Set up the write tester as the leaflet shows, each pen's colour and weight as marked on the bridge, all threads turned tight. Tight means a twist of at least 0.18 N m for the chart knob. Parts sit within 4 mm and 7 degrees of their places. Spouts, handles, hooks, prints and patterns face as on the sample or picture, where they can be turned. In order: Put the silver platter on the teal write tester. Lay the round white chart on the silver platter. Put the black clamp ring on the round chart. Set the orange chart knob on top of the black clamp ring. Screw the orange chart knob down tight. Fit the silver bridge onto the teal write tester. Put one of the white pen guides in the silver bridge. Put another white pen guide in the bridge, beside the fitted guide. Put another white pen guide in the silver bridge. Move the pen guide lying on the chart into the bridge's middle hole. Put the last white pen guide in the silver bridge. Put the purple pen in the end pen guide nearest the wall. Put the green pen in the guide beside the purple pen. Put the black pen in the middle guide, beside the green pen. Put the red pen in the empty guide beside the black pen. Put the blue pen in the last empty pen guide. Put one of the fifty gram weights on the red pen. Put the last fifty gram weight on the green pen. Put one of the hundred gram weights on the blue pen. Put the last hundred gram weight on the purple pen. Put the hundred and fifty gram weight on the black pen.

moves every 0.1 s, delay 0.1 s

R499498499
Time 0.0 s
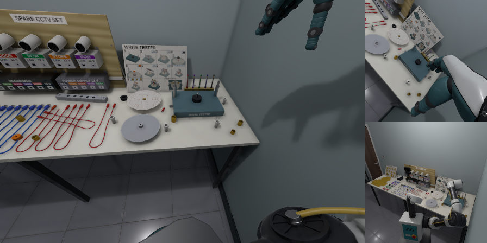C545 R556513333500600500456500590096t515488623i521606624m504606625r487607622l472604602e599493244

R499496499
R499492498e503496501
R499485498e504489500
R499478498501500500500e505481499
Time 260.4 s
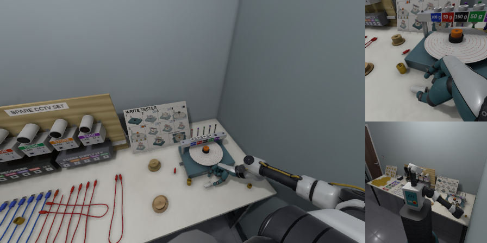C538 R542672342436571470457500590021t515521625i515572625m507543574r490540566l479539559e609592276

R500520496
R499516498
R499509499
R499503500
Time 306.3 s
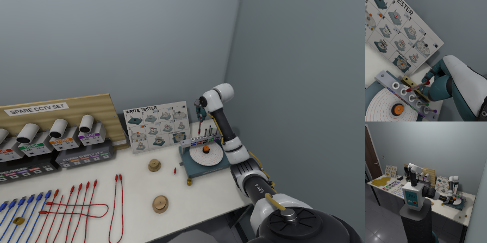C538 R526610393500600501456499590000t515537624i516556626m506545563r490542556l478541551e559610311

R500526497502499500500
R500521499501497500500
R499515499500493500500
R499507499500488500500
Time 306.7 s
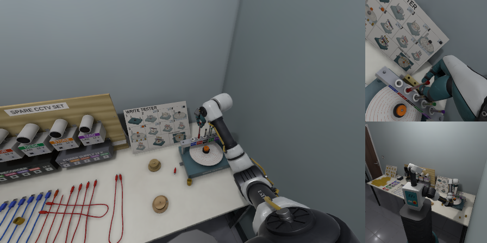C538 R526619393499600503454497589000t515537624i516556626m506545563r490542556l478541551e562613307

R500504499500483500500
R500501499500481500500
R500501499500481500500
R499502498500482500500t502511497i502487495r500501500l500501500
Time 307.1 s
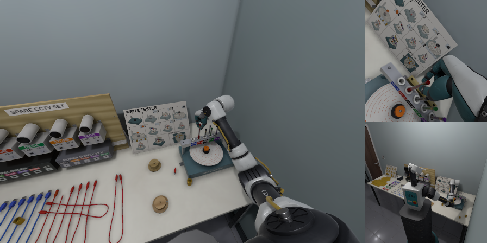C538 R526621393499600502436498577000t515537624i516556626m506545563r490542556l478541551e566610308

R499501499501485500500
R499499499500488500500
R499499499500492500500
hold
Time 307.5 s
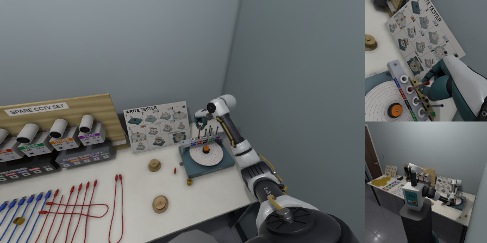C538 R526622393499600502422498563000t516536624i517556626m506545563r490543556l478542551e567608310

hold
hold
R500505498501500501500
R500513498503500501500
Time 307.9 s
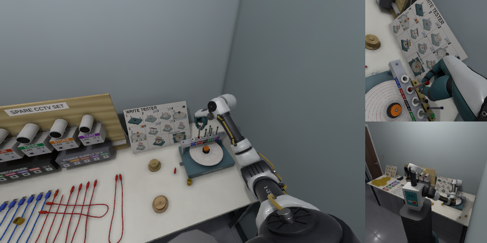C538 R526623393498600502421497561000t516536624i517556626m506545563r490543556l478542551e567608309

R500520498504500501500
R500519498504500501500
R499515498
R499510499
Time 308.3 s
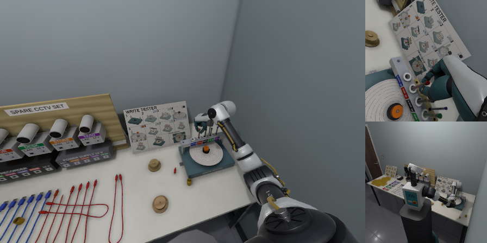C538 R526631393497600506421494561000t516536624i517556626m506545563r490543556l478542551e569611305

hold
hold
hold
Rt501509498i501491497
Rt500503499i500497499
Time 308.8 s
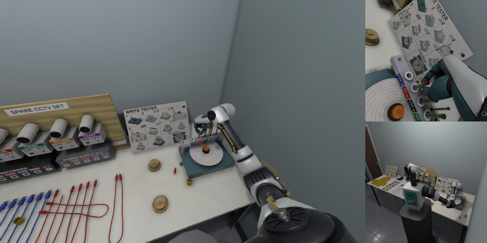C538 R526632393497600506421494561000t516536624i517556626m506545563r490543556l478542551e569612305

Rt500499500i500501500
Rt500497500i500503500
Rt500495500i500504500
Rt500494499i499506499m500498503r500498503l501498503
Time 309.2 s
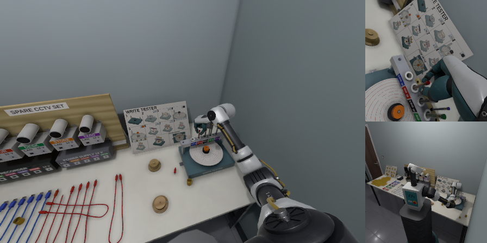C538 R526632393497600506421494561003t516534625i516558626m506545563r490543556l478542551e569612305

Rt500497500m500499504r500498506l500499503
Ri499502500m500500506r500499504l500499504
Rt500501500m500500504r500500503l500499502
Rm500498505r500500502l501498504
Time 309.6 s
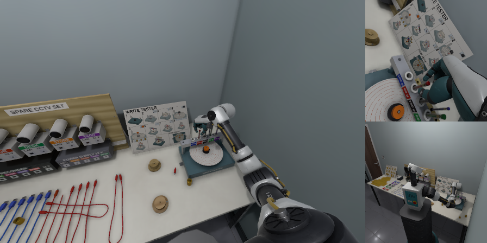C538 R526632393497600506421494561009t515530625i515563626m507544568r490541561l478541555e569612305

R500496498m500498504
R500488498r500500502l501499504
R500477499t500499500i500501499m500500502r500500502l500500502
R504467506500505500500m500501502r500500502
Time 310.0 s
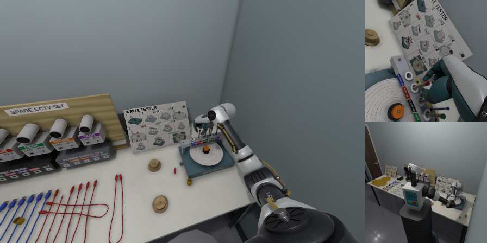C538 R526630393497600506421494561007t515531624i515563626m507542572r490541563l479539559e570610306

R510465514499511500500i500501500r500500502
R519480525498517499500
R525500534498519499500r500499501
R529515539498520499500
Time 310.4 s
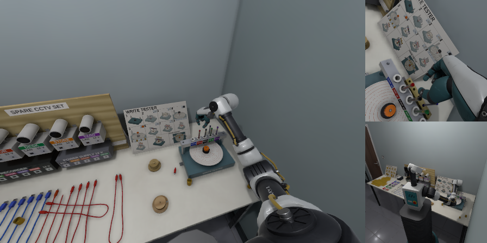C538 R531621400498600505431495572009t515530624i515564626m507543574r490541565l478539559e567606312

R530518541498520500500
R530519541498520500500
R529519539499519499500
R524523531499518498500
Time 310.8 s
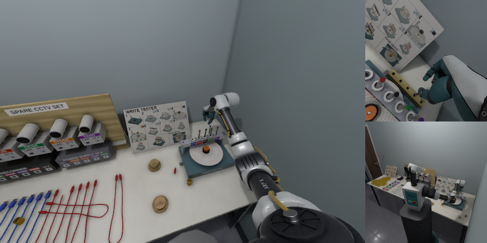C538 R543628415498600502452498588008t515530624i515564626m507543574r490540566l478539559e558601318

R518526522499516498500
R510525512499512499500
R505519505500508499500
R501510500
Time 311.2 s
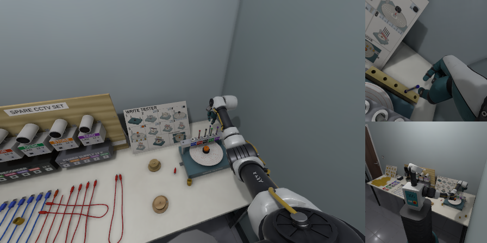C538 R550637423500600499470500595008t515530624i515564626m507543574r490540566l478539559e553598322

hold
hold
hold
R499505499
